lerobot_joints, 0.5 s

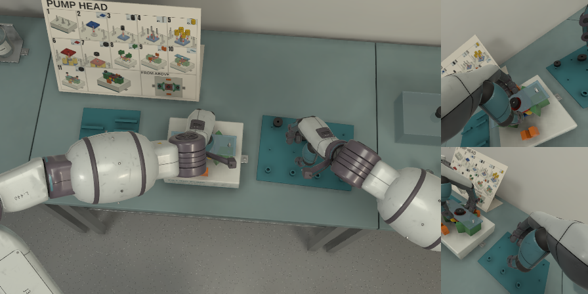R joints 148 61 -100 122 83 -59 55, 688 -153 157, -5 22 -97, 97 25 0, 36, tips 22 30 153, 33 86 154, 9 86 154. L joints -15 140 57 122 76 -63 85, 699 92 125, -2 0 -100, -100 -1 2, 50, tips 21 -22 154, 34 -92 155, 9 -92 154. Torso joints 291. Base. Camera 250 21 1437, 32 2 -95, 8 -100 1
{"right_j1.pos": 148.0, "right_j2.pos": 61.1, "right_j3.pos": -100.5, "right_j4.pos": 121.6, "right_j5.pos": 83.2, "right_j6.pos": -58.6, "right_j7.pos": 54.9, "right_grip.pos": 30, "right_thumb_x.pos": 21.5, "right_thumb_y.pos": 29.6, "right_thumb_z.pos": 152.7, "right_index_x.pos": 33.3, "right_index_y.pos": 85.6, "right_index_z.pos": 154.3, "right_middle_x.pos": 9.2, "right_middle_y.pos": 86.0, "right_middle_z.pos": 154.4, "left_j1.pos": -14.7, "left_j2.pos": 140.2, "left_j3.pos": 56.9, "left_j4.pos": 121.7, "left_j5.pos": 75.7, "left_j6.pos": -63.0, "left_j7.pos": 84.7, "left_grip.pos": 42, "left_thumb_x.pos": 21.3, "left_thumb_y.pos": -21.6, "left_thumb_z.pos": 153.6, "left_index_x.pos": 33.6, "left_index_y.pos": -91.9, "left_index_z.pos": 154.8, "left_middle_x.pos": 8.5, "left_middle_y.pos": -92.0, "left_middle_z.pos": 154.4, "t1.pos": 291.5, "forward.pos": 0.0, "left.pos": 0.0, "turn_left.pos": 0.0}

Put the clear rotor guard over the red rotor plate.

{"right_j1.pos": 148.0, "right_j2.pos": 61.1, "right_j3.pos": -100.5, "right_j4.pos": 121.6, "right_j5.pos": 83.2, "right_j6.pos": -58.6, "right_j7.pos": 54.9, "right_grip.pos": 30, "right_thumb_x.pos": 21.7, "right_thumb_y.pos": 29.4, "right_thumb_z.pos": 152.8, "right_index_x.pos": 33.3, "right_index_y.pos": 85.7, "right_index_z.pos": 154.3, "right_middle_x.pos": 9.2, "right_middle_y.pos": 86.1, "right_middle_z.pos": 154.3, "left_j1.pos": -14.7, "left_j2.pos": 140.2, "left_j3.pos": 56.9, "left_j4.pos": 121.7, "left_j5.pos": 75.6, "left_j6.pos": -63.0, "left_j7.pos": 84.8, "left_grip.pos": 57, "left_thumb_x.pos": 21.3, "left_thumb_y.pos": -13.2, "left_thumb_z.pos": 153.6, "left_index_x.pos": 33.8, "left_index_y.pos": -101.7, "left_index_z.pos": 154.8, "left_middle_x.pos": 8.7, "left_middle_y.pos": -101.2, "left_middle_z.pos": 154.6, "t1.pos": 291.5, "forward.pos": 0.0, "left.pos": 0.1, "turn_left.pos": 0.0}
